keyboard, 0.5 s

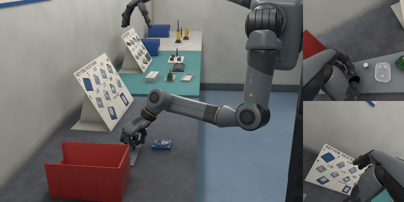R -67 191 1483, 0 100 0, -91 0 41, 96, tips 17 -13 122, 29 106 123, 6 107 125, -18 107 121. L -84 627 1220, 1 99 10, 96 -4 29, 4, tips 17 -31 108, 25 -58 109, 6 -44 71, -13 -40 63. Camera 1446, -1 34 94, 100 2 0

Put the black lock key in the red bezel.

L> d62 r18 w14 e8 x3
